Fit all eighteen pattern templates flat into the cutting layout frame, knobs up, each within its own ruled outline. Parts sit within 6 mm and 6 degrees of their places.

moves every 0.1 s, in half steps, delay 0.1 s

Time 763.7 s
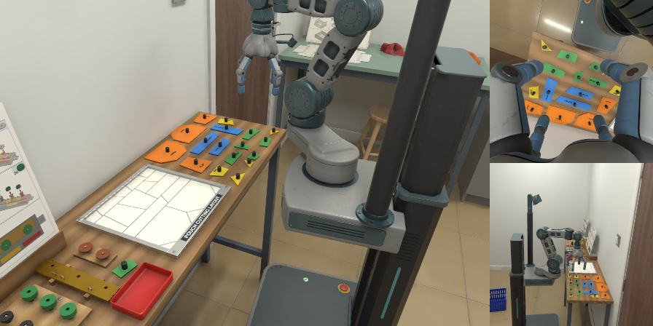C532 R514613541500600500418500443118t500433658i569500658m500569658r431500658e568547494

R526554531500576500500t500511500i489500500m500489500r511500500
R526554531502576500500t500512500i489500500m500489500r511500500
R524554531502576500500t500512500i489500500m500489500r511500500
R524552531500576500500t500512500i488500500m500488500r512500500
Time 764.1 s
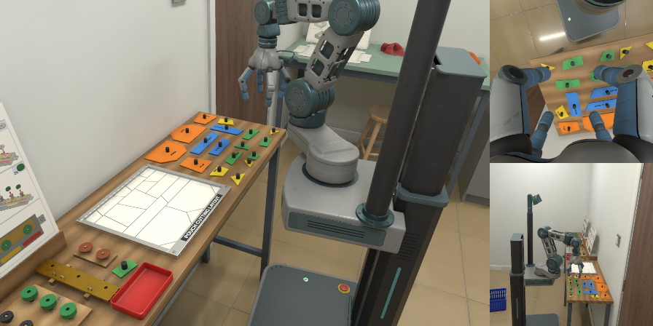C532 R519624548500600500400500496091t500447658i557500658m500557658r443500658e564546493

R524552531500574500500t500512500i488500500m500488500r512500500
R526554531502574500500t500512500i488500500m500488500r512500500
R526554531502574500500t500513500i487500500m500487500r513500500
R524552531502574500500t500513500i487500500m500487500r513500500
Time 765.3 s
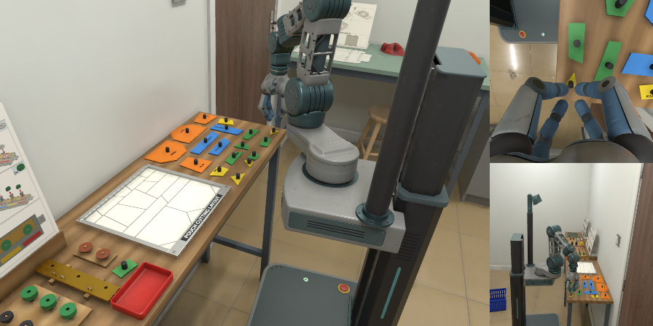C532 R530647561500600500452500588021t500480657i520500657m500520657r480500657e550542505

Rt500501500i499500500m500499500r501500500
Rt500503499i495500498m500495498r505500498
R500508500t500494503i508500504m500508504r492500504
R502522500t500496502
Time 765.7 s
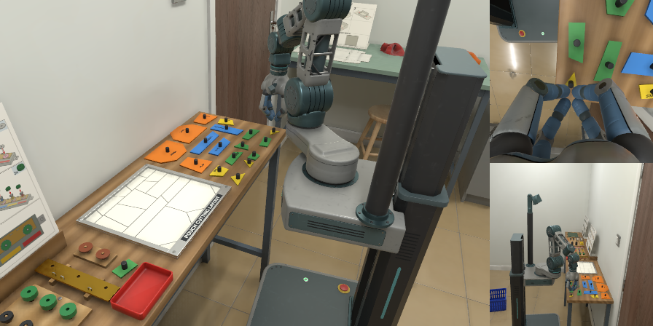C532 R530648561500600501452499588012t500484655i515500655m500515655r485500655e550542505

R500532502i506500503m500506503r494500503e509498533
R500532502e537498548
R502528498e547500546
R503524496e529500534
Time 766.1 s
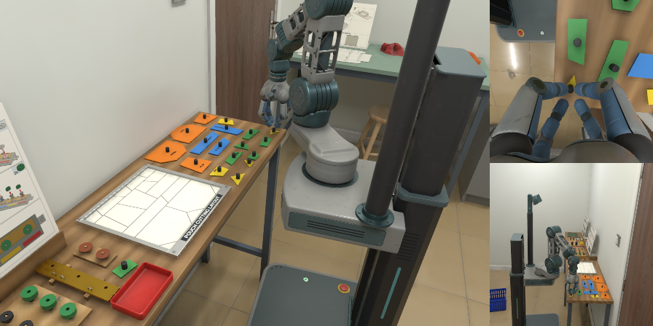C532 R530654561500600500452500588022t500480657i520500657m500520657r480500657e555541513

R499522496t500505500i495500500m500495500r505500500e509502525
R498520500e501502522
R500514500t500505500i495500500m500495500r505500500e500502516
R500506500t500505500i495500500m500495500r505500500
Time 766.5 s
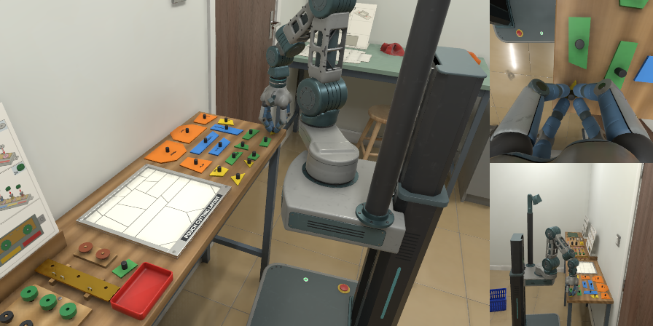C532 R530659561500600500452500588012t500485657i516500657m500516657r484500657e557542518

Rt500505500i495500500m500495500r505500500
Rt500503500i495500500m500497500r505500500
Rt500504497i493500496m500493496r507500496
R500500500t500510494i485500491m500484491r515500491
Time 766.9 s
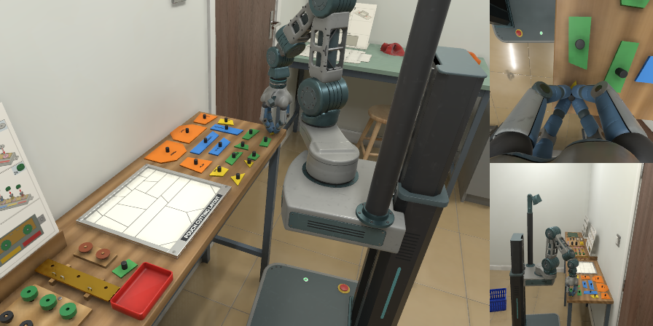C532 R530658561500600500452500588009t500487658i514500658m500514658r486500658e557542518

R498486500t500515491i478500485m500477485r523500485
R497470496500498500500m500478486r522500486e524500485
R490462483500490500500i479500487r521500487e537500479
R479460466498480500500t500513492e541502474
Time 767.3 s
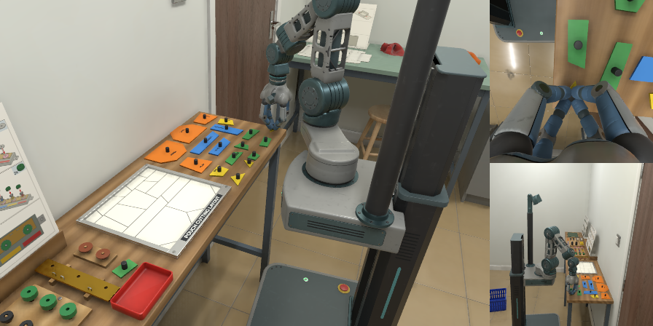C532 R529654560500600501450499586006t500488657i513500657m500513657r487500657e561541515

R459468439498464500500e541502478
R444478411500448500500e539502489
R435490392500438500500e527500504
R430496384498434500500e504500516
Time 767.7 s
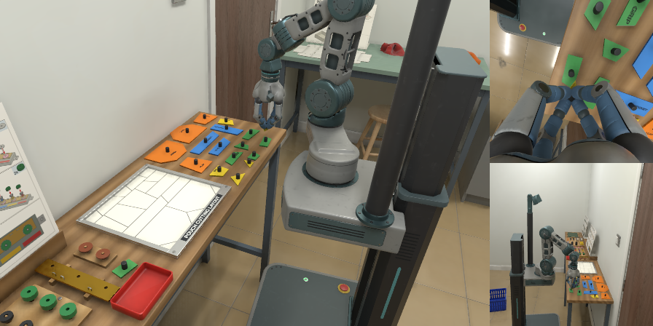C532 R517648540500600501420499560006t500488656i513500657m500513657r487500657e569542512

R427500381498432500500e480498519
R425500379498430500500e461500513
R427502379498430500500
R427502379498432500500
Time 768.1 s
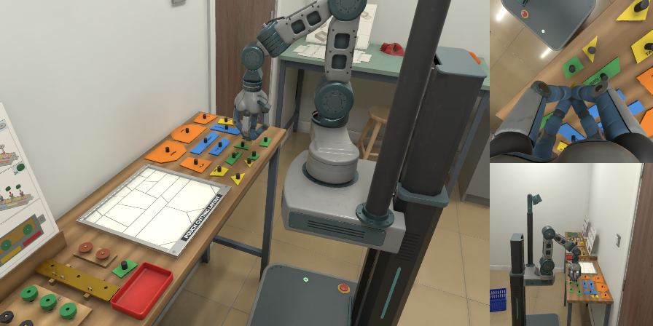C532 R503648518500600501402500521006t500488656i513500657m500513657r487500657e562542514

R427502379498432500500
R431500378498432500500
R437500377498430500500
R441500377498432500500
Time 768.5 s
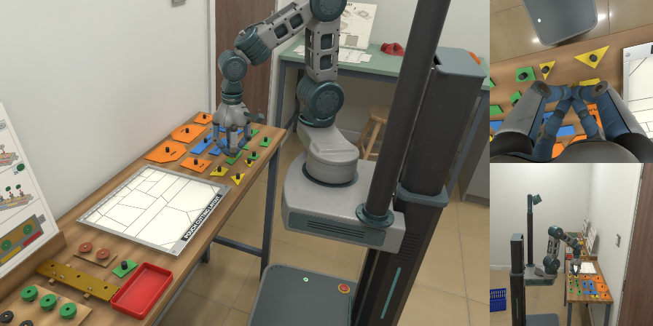C532 R489648493501600500404501472006t500488656i513500657m500513657r487500657e545542510

R443500375498432500500
R445500374498432502500
R449500374498432502500
R452500371500432502500
